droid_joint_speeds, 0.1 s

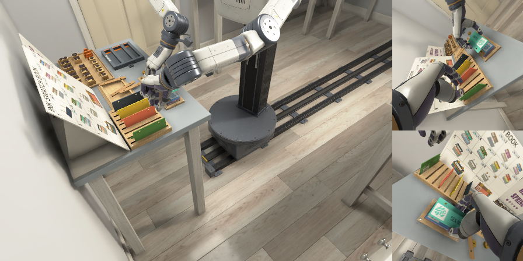R joints 103 10 -116 94 64 -69 104, 585 14 870, -2 3 -100, 98 -20 -2, 55, tips 15 11 124, 21 80 125, 4 80 125, -12 80 121, -28 77 109. L joints 79 16 -42 28 90 -90 -102, 731 169 937, 28 -17 -95, 24 97 -11, 13, tips 15 -33 124, 24 -61 126, 7 -61 125, -10 -40 66, -21 -39 59. Torso joints 622. Base. Camera 1072 717 1467, -46 -51 -72, -69 72 -6

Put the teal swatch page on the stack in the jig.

[-0.06, 0.02, -0.02, 0.02, -0.11, 0.06, 0.09, 0.58, 0.000, 0.000, 0.000, 0.000, 0.000, 0.000, 0.000, 0.000, 0.000, 0.000, 0.000, 0.000, 0.000, 0.000, 0.000, 0.00, 0.00, 0.00, 0.00, 0.00, 0.00, 0.00, 0.86, 0.000, 0.000, 0.000, 0.000, 0.000, 0.000, 0.000, 0.000, 0.000, 0.000, 0.000, 0.000, 0.000, 0.000, 0.000, -0.001, 0.000, 0.000, 0.00]
